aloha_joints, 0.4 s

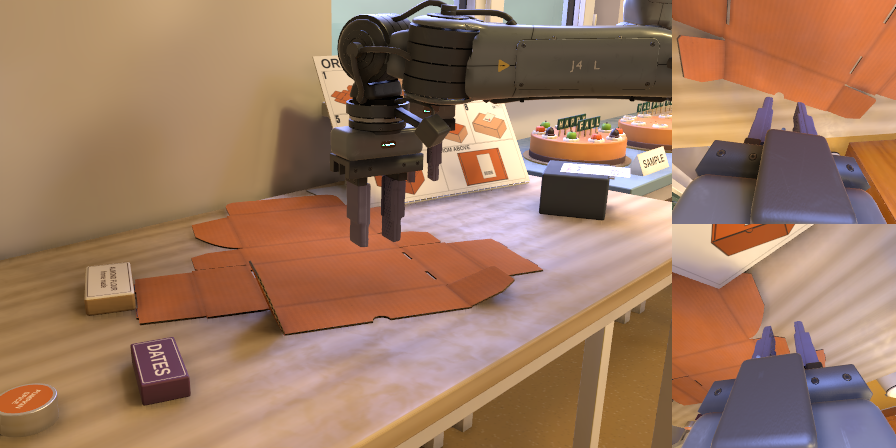R joints -2 7 -10 100 42 -100 47, 403 -271 867, -1 0 -100, -98 -20 1, 30. L joints 17 -7 -11 77 -27 -96 -26, 509 88 883, 0 -1 -100, -91 -42 0, 32. Torso joints 633. Base. Camera 571 845 1133, -2 -95 -30, -100 2 0
[0.305, -0.120, -0.188, 1.349, -0.471, -1.679, -0.450, 0.34, -0.038, 0.119, -0.169, 1.753, 0.726, -1.745, 0.829, 0.32, 0.633, 0.000, 0.000, 0.000]

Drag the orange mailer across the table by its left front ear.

[0.294, -0.118, -0.165, 1.372, -0.480, -1.693, -0.464, 0.34, -0.003, 0.107, -0.061, 1.706, 0.716, -1.734, 0.773, 0.32, 0.633, 0.000, 0.000, 0.000]
